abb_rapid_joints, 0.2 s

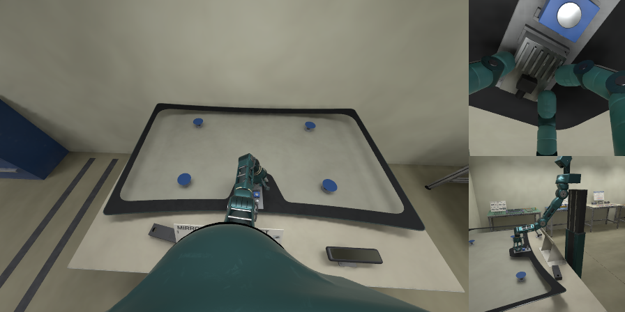R joints 15 30 52 -37 -79 -89, 517 -176 65, 3 6 -100, 17 98 6, 34, tips 0 -41 152, 15 9 148, -15 9 148. Torso joints 833. Base. Camera 103 -9 900, 60 -7 -79, -12 -99 0
MoveAbsJ [15.2,30.3,51.8,-36.9,-79.3,-88.9], vmax, fine, tool0;
g_MoveTo 34.1;
Set_thumb [0.0,-41.1,152.0];
Set_index [15.2,8.8,148.1];
Set_middle [-15.0,8.7,148.1];
Set_torso [833.1];
Set_base [0.0,0.0,0.0];

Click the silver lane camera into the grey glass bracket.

MoveAbsJ [15.2,30.6,50.3,-37.0,-78.3,-88.2], vmax, fine, tool0;
g_MoveTo 19.0;
Set_thumb [0.0,-1.9,134.8];
Set_index [11.2,-9.2,142.2];
Set_middle [-14.0,-8.3,143.1];
Set_base [0.2,0.0,0.0];
